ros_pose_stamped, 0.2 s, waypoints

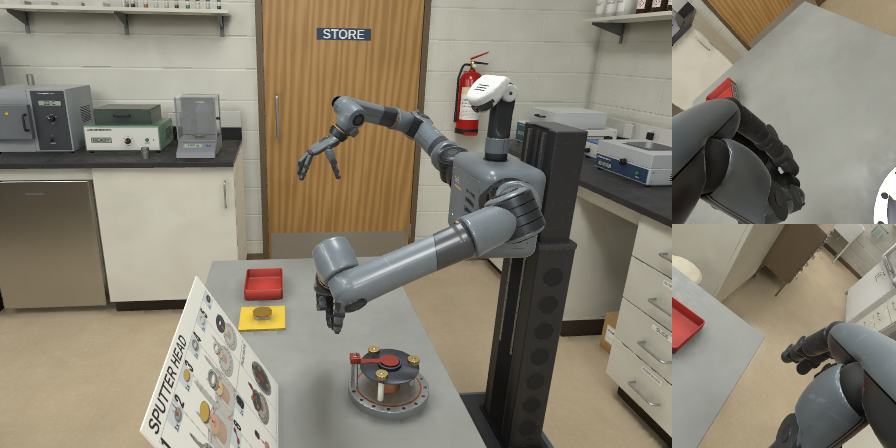R 521 -272 290, 0 -1 -100, 100 0 0, 96, tips 17 -13 122, 29 106 123, 6 107 125, -18 107 121. L 531 386 124, 0 -1 -100, -1 100 -1, 8, tips 19 -33 123, 25 -59 124, 6 -57 124, -14 -43 57. Base. Camera 636 1342 681, -10 -94 -33, -99 10 2
right_pose: {position: {x: 0.5207, y: -0.2724, z: 0.2903}, orientation: {x: 0.707, y: 0.708, z: -0.001, w: 0.005}}
right_gripper: {position: 0.0960}
right_thumb: {thumb_x: 0.0168, thumb_y: -0.0127, thumb_z: 0.1219}
right_index: {index_x: 0.0291, index_y: 0.1060, index_z: 0.1235}
right_middle: {middle_x: 0.0056, middle_y: 0.1070, middle_z: 0.1246}
right_ring: {ring_x: -0.0180, ring_y: 0.1068, ring_z: 0.1211}
left_pose: {position: {x: 0.5311, y: 0.3857, z: 0.1240}, orientation: {x: -0.006, y: 1.000, z: -0.003, w: 0.002}}
left_gripper: {position: 0.0082}
left_thumb: {thumb_x: 0.0185, thumb_y: -0.0332, thumb_z: 0.1229}
left_index: {index_x: 0.0246, index_y: -0.0590, index_z: 0.1245}
left_middle: {middle_x: 0.0056, middle_y: -0.0568, middle_z: 0.1237}
left_ring: {ring_x: -0.0136, ring_y: -0.0429, ring_z: 0.0565}
base: {forward: 0.0000, left: 0.0000, turn_left: 0.000}

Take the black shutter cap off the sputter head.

right_pose: {position: {x: 0.5209, y: -0.2723, z: 0.2902}, orientation: {x: 0.707, y: 0.708, z: -0.001, w: 0.004}}
left_pose: {position: {x: 0.5491, y: 0.3398, z: 0.0921}, orientation: {x: -0.006, y: 1.000, z: -0.005, w: 0.004}}
left_gripper: {position: 0.0000}
left_thumb: {thumb_x: 0.0195, thumb_y: -0.0477, thumb_z: 0.1181}
left_index: {index_x: 0.0236, index_y: -0.0505, index_z: 0.1214}
left_middle: {middle_x: 0.0056, middle_y: -0.0476, middle_z: 0.1193}
left_ring: {ring_x: -0.0134, ring_y: -0.0426, ring_z: 0.0565}
